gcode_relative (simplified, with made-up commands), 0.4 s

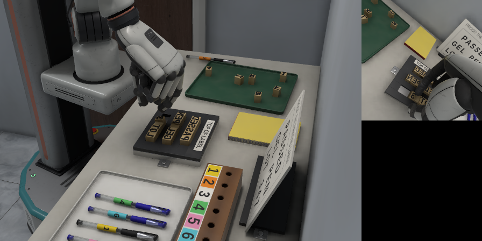R 510 -303 80, -19 -6 -98, 95 24 -20, 7, tips 29 44 177, 30 88 178, 7 57 90, -14 54 83, -30 54 78. Camera 1029 -981 598, -46 70 -55, 84 54 -2

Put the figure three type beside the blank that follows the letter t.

G91 G1 X1.2 Y1.0 Z-12.4 A0.0 B0.0 C0.0 S7.1
